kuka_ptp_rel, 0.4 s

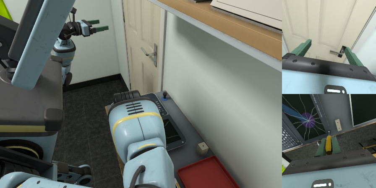R joints 144 41 -109 131 -74 75 92, 362 -150 136, 0 2 -100, -14 -99 -2, 19. L joints 35 46 50 143 -134 83 16, 409 506 355, 97 24 -7, 24 -97 -2, 110. Torso joints 410. Base. Camera 290 -484 663, 24 72 -65, 94 -35 -3

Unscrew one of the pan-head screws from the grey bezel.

R: PTP_REL {A1 -3.93, A2 0.63, A3 4.36, A4 0.15, A5 -1.63, A6 3.38, A7 -48.66}
R: GRIP(0.4)
L: PTP_REL {A1 0.00, A2 0.00, A3 -0.05, A4 0.00, A5 -0.04, A6 -0.01, A7 0.02}
